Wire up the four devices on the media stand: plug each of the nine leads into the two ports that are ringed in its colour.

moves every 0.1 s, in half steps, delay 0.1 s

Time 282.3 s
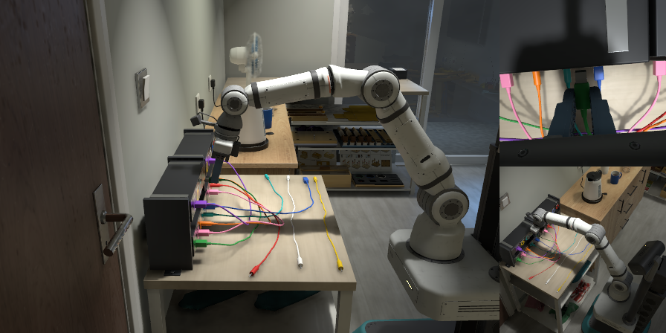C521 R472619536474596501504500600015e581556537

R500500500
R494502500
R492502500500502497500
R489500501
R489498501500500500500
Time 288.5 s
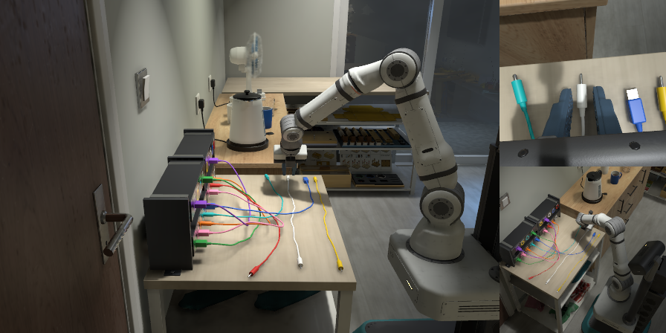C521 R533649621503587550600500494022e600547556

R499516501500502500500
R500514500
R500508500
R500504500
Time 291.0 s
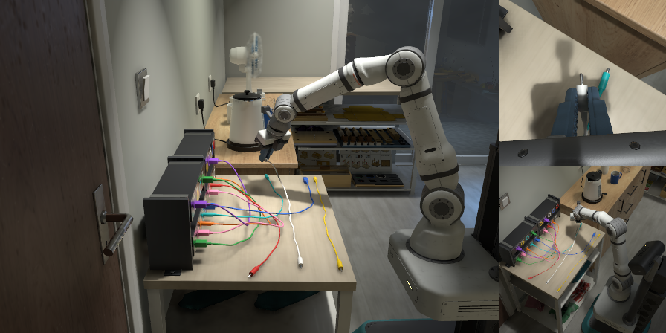C521 R508633614471587540580499559011e604545553

R438506485499464501500
R440508486499464501500
R438510488501462501500
R438512488500462500500
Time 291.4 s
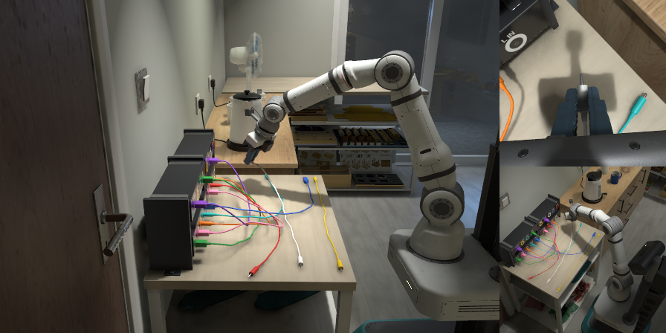C521 R495634611461587530561500579011e597548556

R441514487500464500500
R448514488499464501500
R456514490499462501500
R464516492500462500500
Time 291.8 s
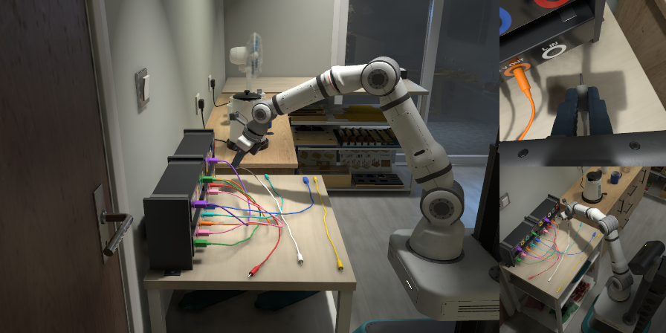C521 R483637608454587518537500593011e589553560

R471518493500464500500
R477518493501468501500
R483516495501472501500
R487512496500478500500
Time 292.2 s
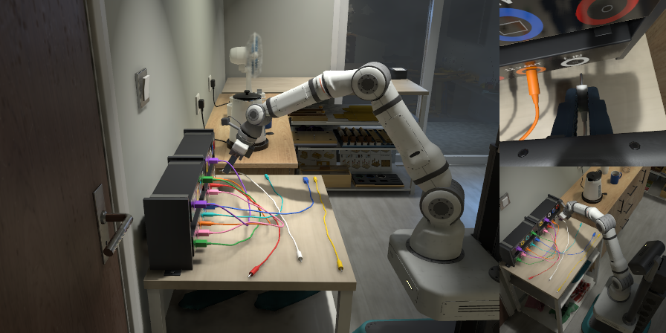C521 R477641607450587507513499599011e584557564

R493506499500486500500
R496502499500494500500
hold
hold
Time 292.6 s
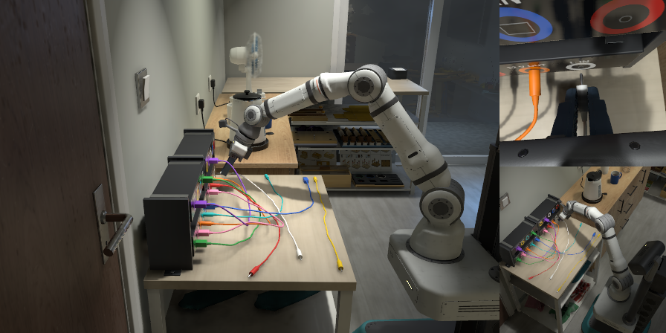C521 R475642607450587502504499600011e582559565

hold
R500500500
R496500502
R492500500
R489500501
R489498501
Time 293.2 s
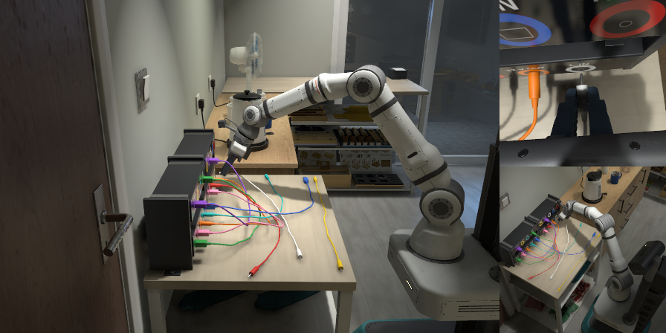C521 R474643607450587502504500600011e581560566

R490498502
R492500500
R489500501500500500500
R486500501
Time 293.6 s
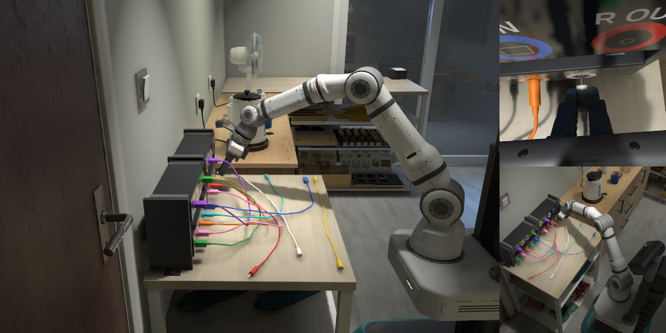C521 R472642607450587502504500600011e580561566

R484500499
R486500501
R482500500
R480502501
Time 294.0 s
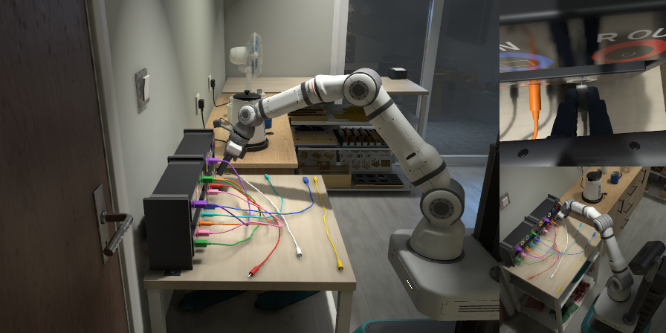C521 R471642607451587502504500600011e578562566

R479502500
R482502500
hold
R487500499
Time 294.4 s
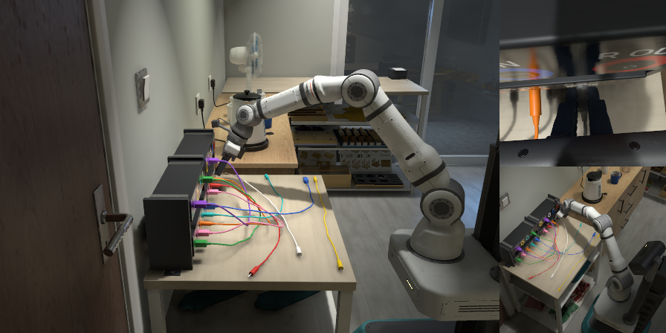C521 R470642607452588502504500600011e577563567

R492500500
R496500499
R500500500
R501500499
hold
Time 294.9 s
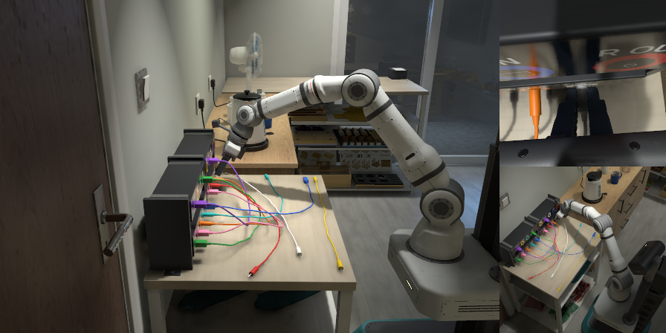C521 R470642607451587502504500600011e578562566

hold
R503500500499500499513
hold
hold
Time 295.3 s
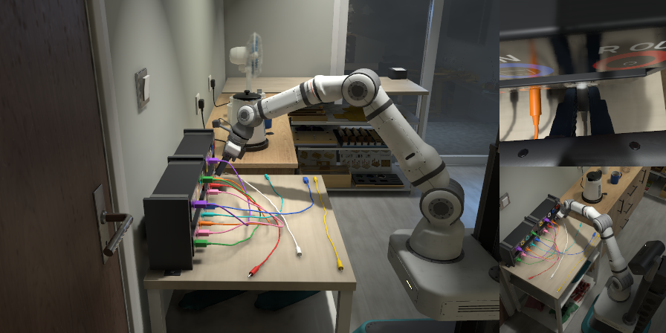C521 R470642607451587502504500600017e578562566

R500500500
R503492500500502500500
R510480501500504500500
R527472500501512499500
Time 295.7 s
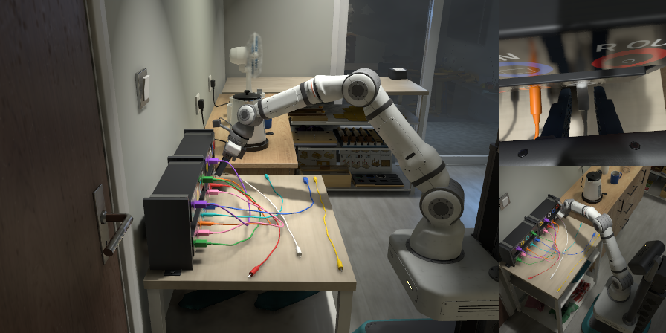C521 R470641607451587502505500600024e578562566

R551472503501522496500
R570480504500530494500
R584496506498534493500
R588508507497536492500
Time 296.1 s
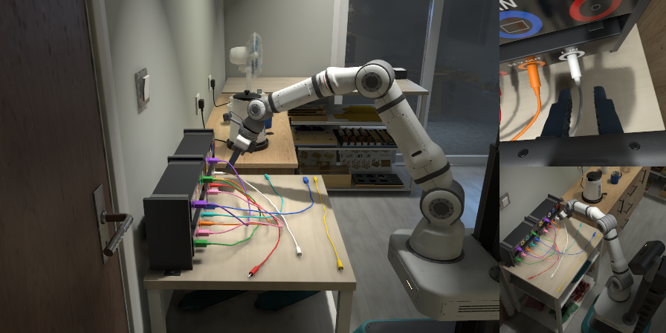C521 R482637607454588511522500597024e586555563

R591510507497536492500
R591510507498536493500
R589510505498536493500
R591508504497536492500
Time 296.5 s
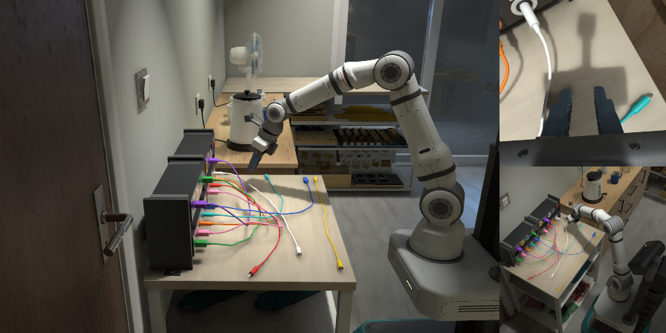C521 R502639609463591520548500588024e598548558

R591508504495536493500
R591508504495536493500
R591508501495536493500
R592508500494536495500
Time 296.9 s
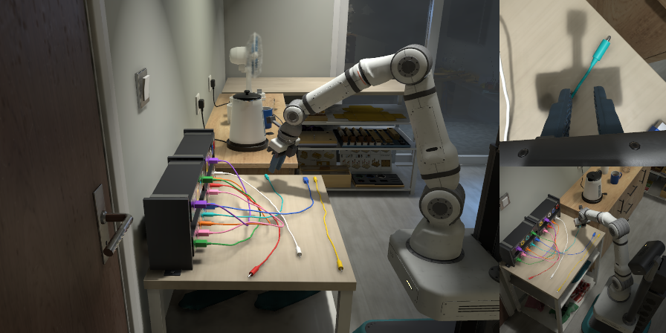C521 R521641609474593525569500572024e608544554

R592506500494538495500
R589508500494538495500
R582510499494536495500
R567514504494534495500
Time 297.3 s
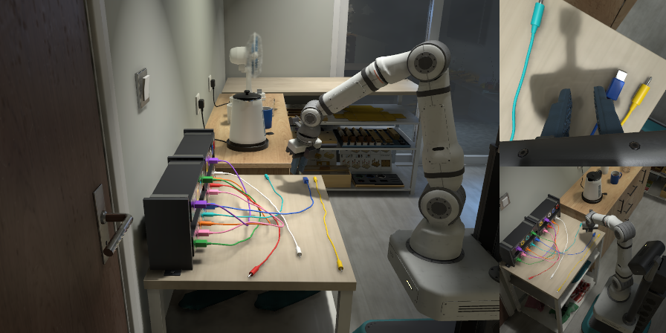C521 R541643609484595527586500550024e618541550

R543520509494532495500
R523524510494528497500
R509524511496522499500
R503516508499514499500
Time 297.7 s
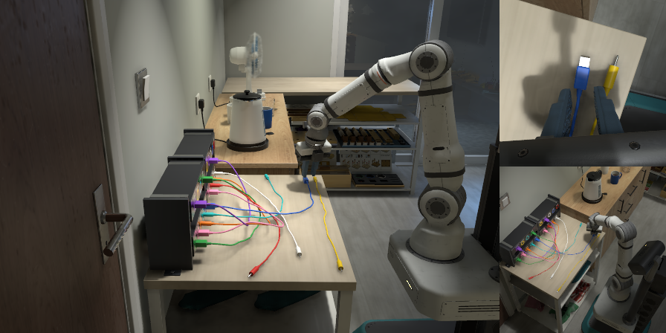C521 R549647610492596526596500530024e619541550

R499508504499506499500
hold
hold
R495504506500510500500
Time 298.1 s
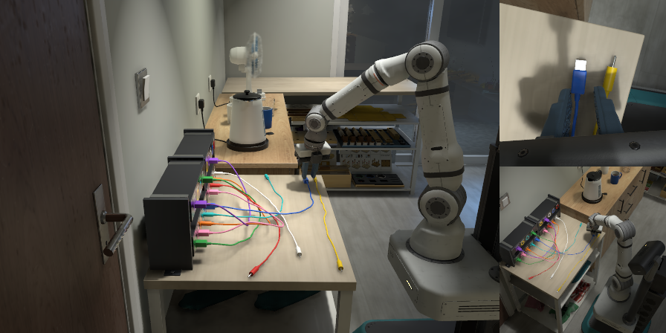C521 R549649611494597525597500525024e617541552

R492508512500520500500
R491510513500524500500
R493510510500522500500
R496514507500516500500
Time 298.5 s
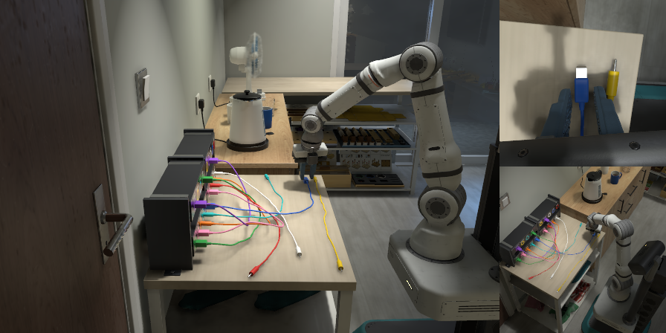C521 R548650613497597525599500512024e614542554

R497516503
R499512501
R500510500
R500506500500502500500
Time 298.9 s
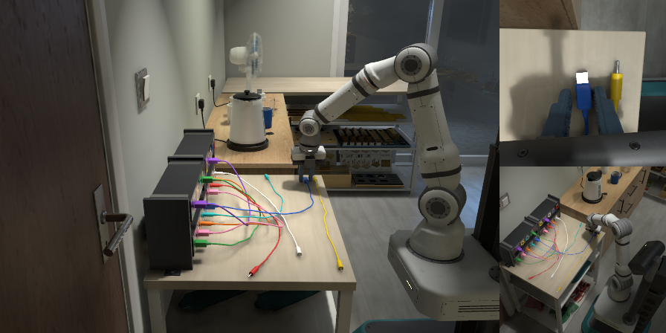C521 R547653614498597526600500507024e611543555

hold
hold
R500498500500500500476
hold
hold
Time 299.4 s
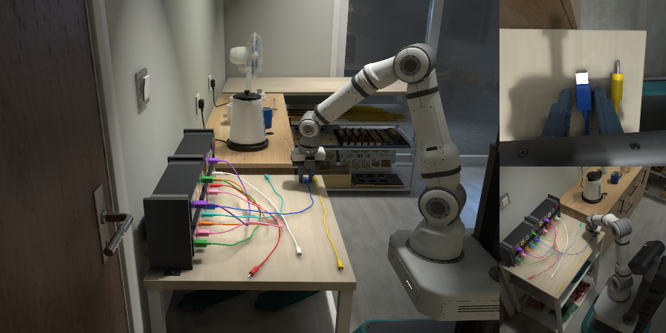C521 R547654614499597526600500506024e611544556

hold
hold
hold
R500498500500498500500
R500486500500492500500
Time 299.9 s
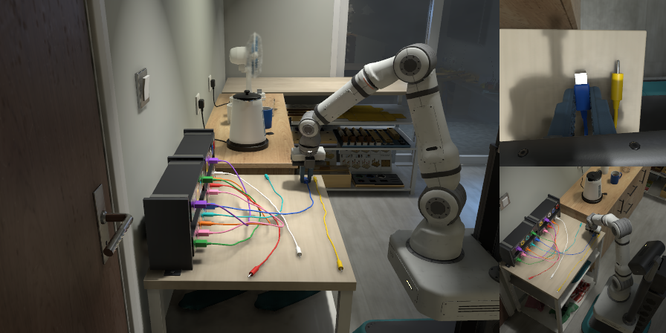C521 R547654614499597526600500506015e611543556

R497468500500486500500
R487446496500478500500
R474428496500468500500
R466422493500464500500
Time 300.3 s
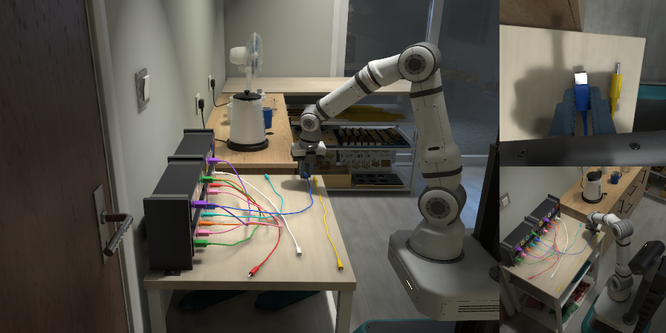C521 R546647614496597525599500516015e614542554

R457424494500464500500
R449432491500464500500
R440442489500464500500
R430454488500464500500
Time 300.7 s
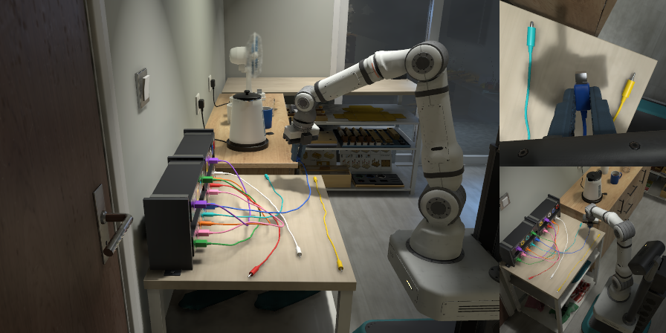C521 R537631612490597524591500542015e616541551

R421462486500462500500
R417468484499462501500
R416474483499464501500
R416478483500464500500
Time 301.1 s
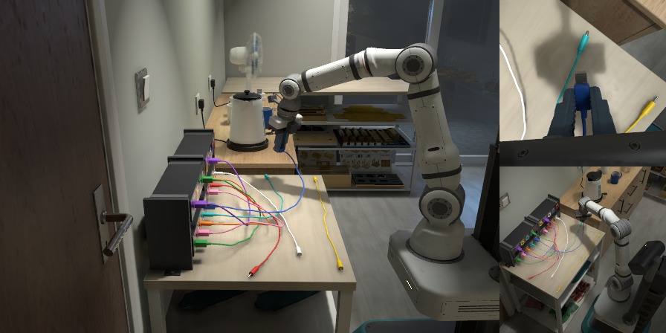C521 R521622609484597520576500565015e609543553

R414480482500464500500
R413480483500464503500
R413482483500464503500
R413484483500462500500
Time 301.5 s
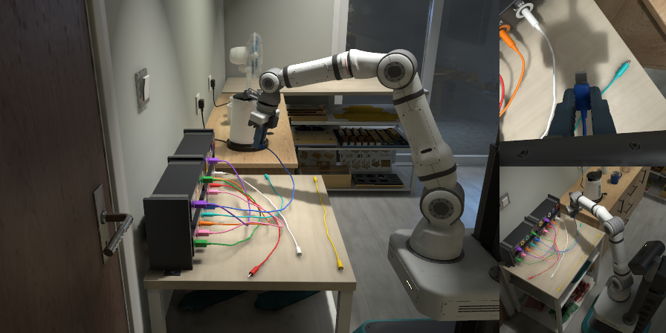C521 R502618606479597514555500583015e598548557

R414486482500462500500
R424494483500464500500
R438502485499464501500
R453512490499466501500
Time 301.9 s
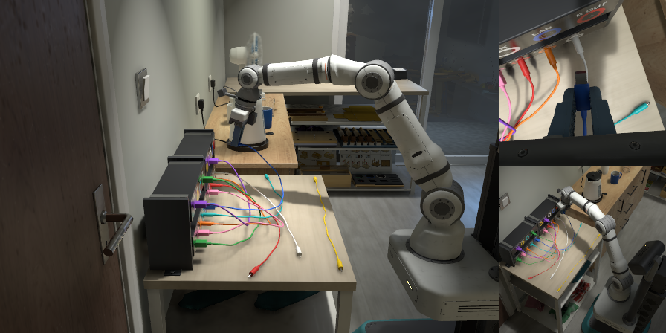C521 R484615602476597508530500595015e584556560

R466518493499470501500
R476518494500476500500
R484514497500482500500
R491508498
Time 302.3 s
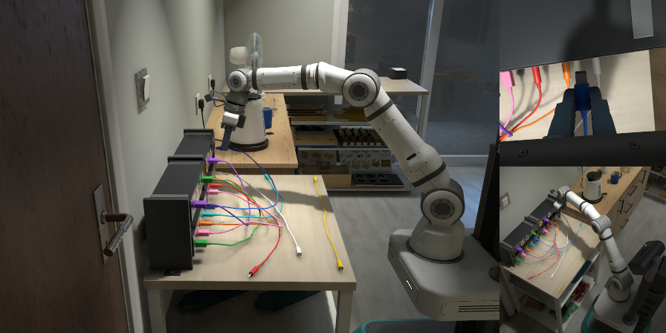C521 R476618600474597502508500600015e577562563

hold
R500500500501500501500
hold
hold
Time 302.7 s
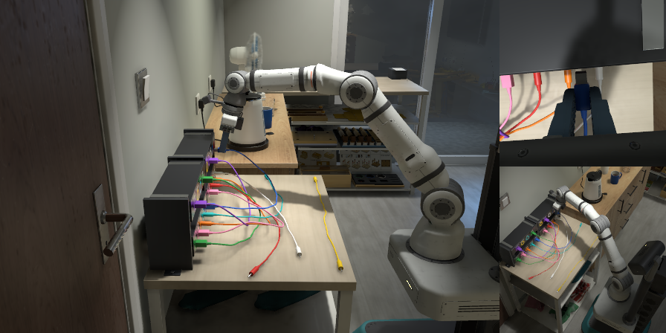C521 R475619600474597501504500600015e576563563

R511494499500508497500
R523488502498518496500
R536484502498528496500
R543484506500534494500
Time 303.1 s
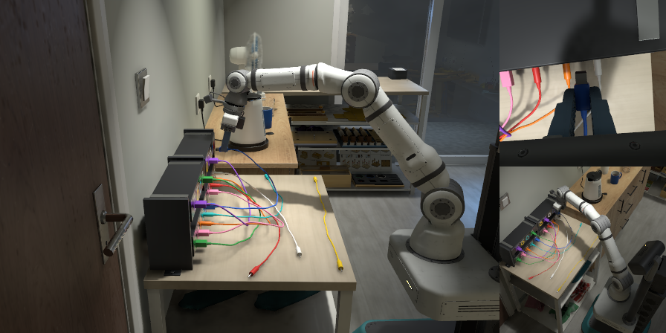C521 R477618600475597503510500599015e577561562

R556488510498536493500
R569494516498536493500
R579500520498536493500
R583506518498536493500
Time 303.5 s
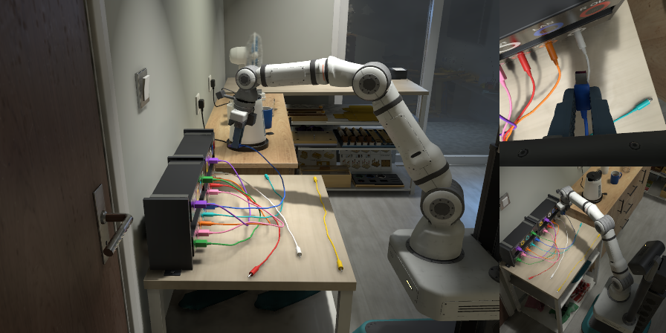C521 R489616602481598507536500593015e585555560

R584514517497536494500
R583522516497536494500
R581530514495536493500
R580534513495536493500
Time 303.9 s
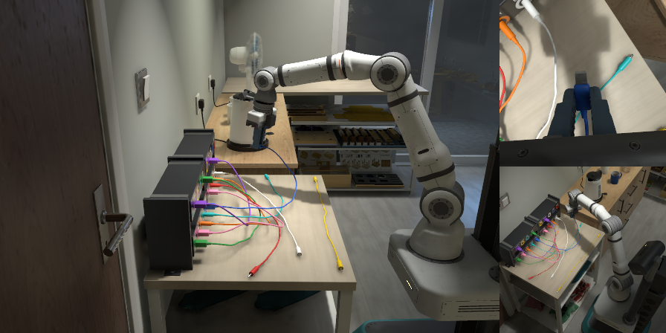C521 R507619606487599509559500580015e597549558

R578538512497534494500
R578542509496534496500
R577544507494536495500
R577544507494536495500
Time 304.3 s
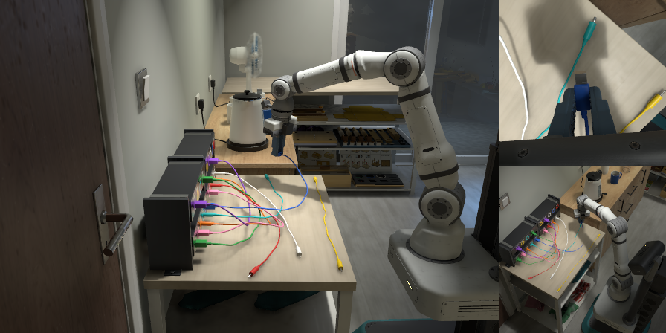C521 R524627608493599509578500562015e605545557

R577544507496536496500
R574544508494536497500
R561544510494536497500
R544544510494536497500
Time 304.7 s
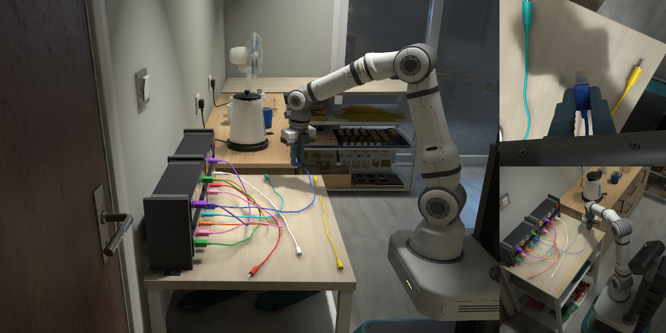C521 R540637609497600505592500539015e612543556

R526540510494534497500
R515534511494530497500
R508528510496524499500
R505522507497518500500
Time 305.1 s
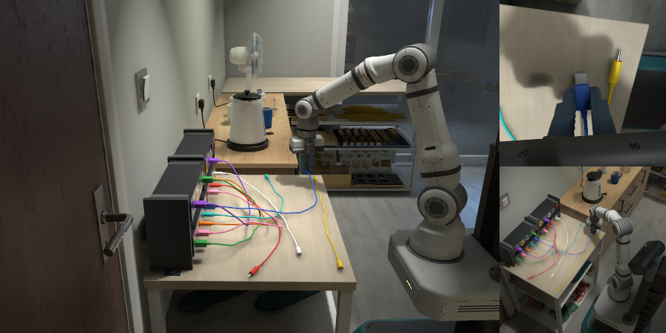C521 R547646612500600501599500514015e611544559

hold
hold
hold
hold
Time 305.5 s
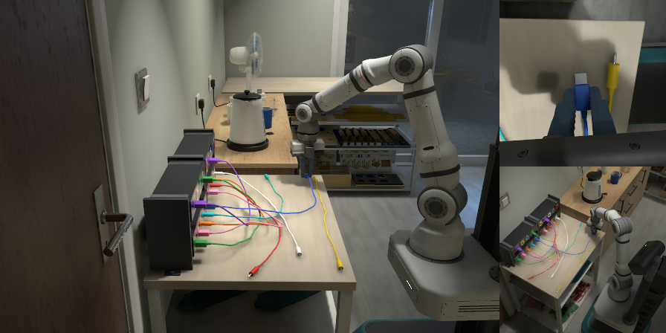C521 R547649613500600500600500506015e610545560

R500500500
R500504500
R500508500
R500510500
R500510500
R500510500
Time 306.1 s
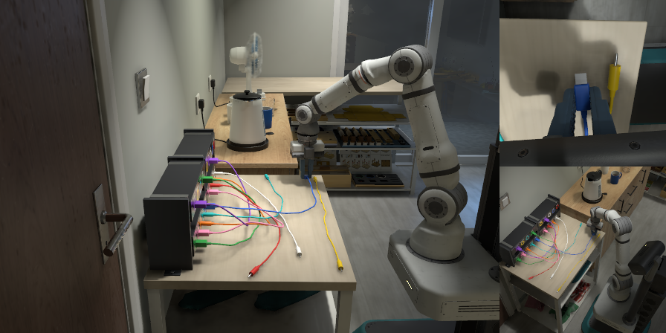C521 R547650613500600500600500506015e609545561

R500510500
R500508500
R500508500
R500510500
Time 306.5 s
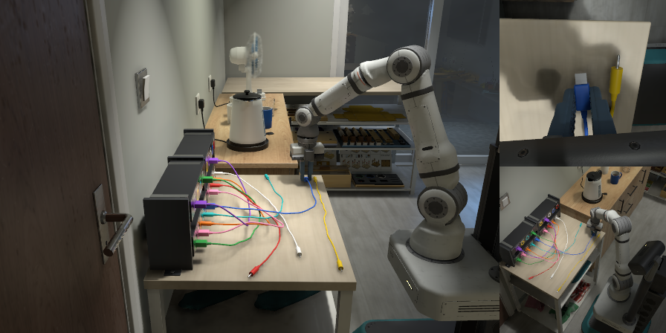C521 R547652613500600500600500506015e608545561

R500510500
R500500500
hold
hold
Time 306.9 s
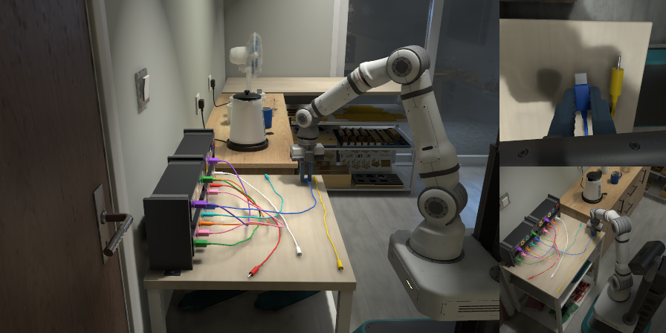C521 R547653613500600500600500506015e608545562

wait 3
R501500499500500500510
R501500499500500500509
hold
hold
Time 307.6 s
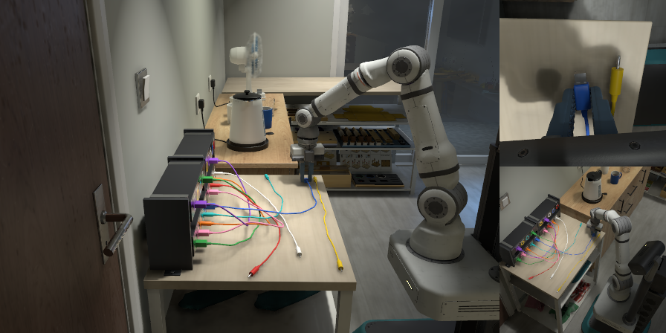C521 R547653613500600500600500506021e608545561

R500498500503500500500
R499494501510500501500
R500488500518500500500
R500482500526502502500
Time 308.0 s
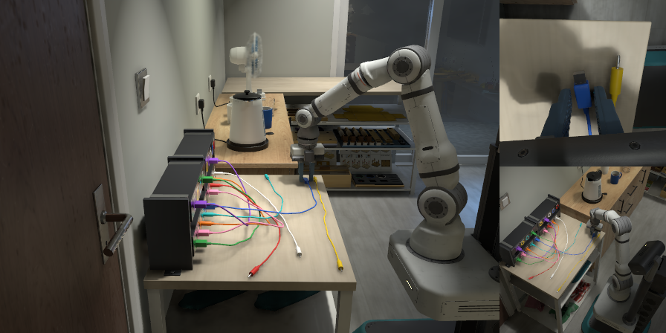C521 R547653613500600503600500507024e609545560

R501480499530502503500
R501484499526500502500
R500490497517500502500
hold
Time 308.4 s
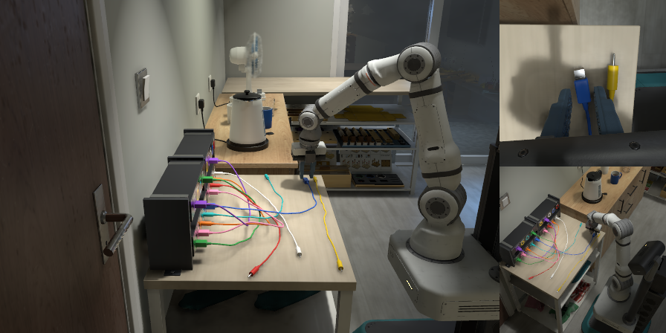C521 R548649612499597522600500506024e613543554

R500498500503500500500
hold
hold
R501508501500492500500
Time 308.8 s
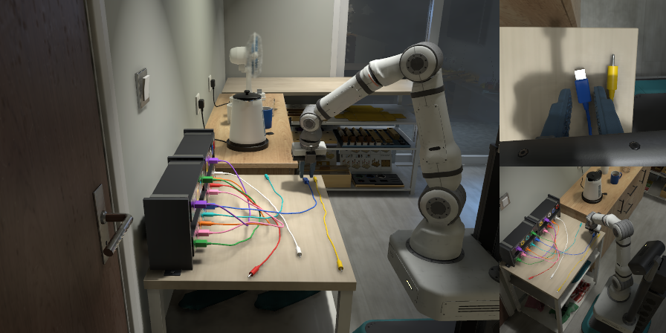C521 R547648612499597526600500506024e614542553

R500516503500486500500
R500520503499488499500
R500520503
R500516500500498500500
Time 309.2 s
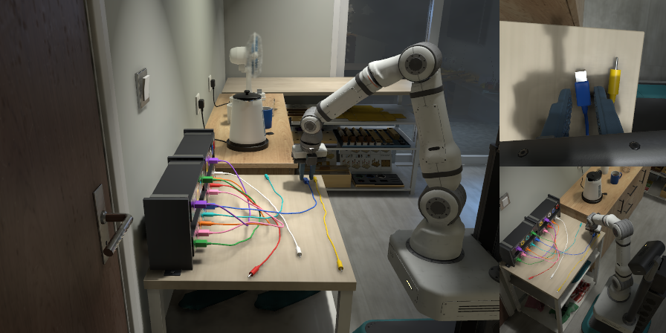C521 R547651613497597526599500513024e613543554

R500512500
R500506500
hold
hold
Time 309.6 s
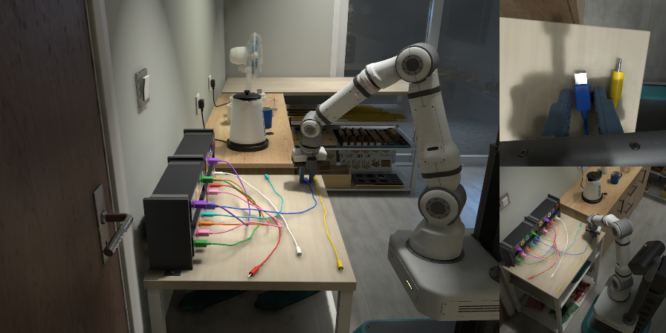C521 R547654613497597526599499513024e612543555

R500500500500500500476
hold
hold
hold
hold
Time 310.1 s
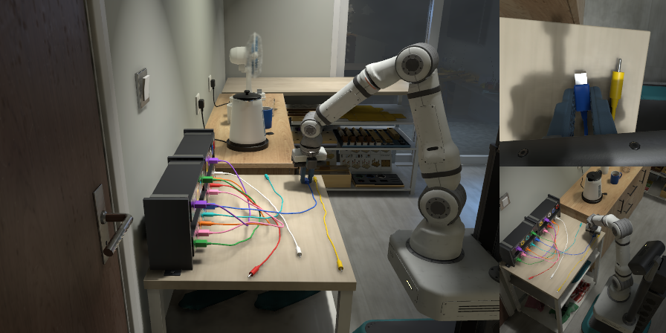C521 R547654613497597526599499513015e612543555

hold
R500490500500496500500
R499476499500490500500
R491452498499482501500
R479430497500472500500
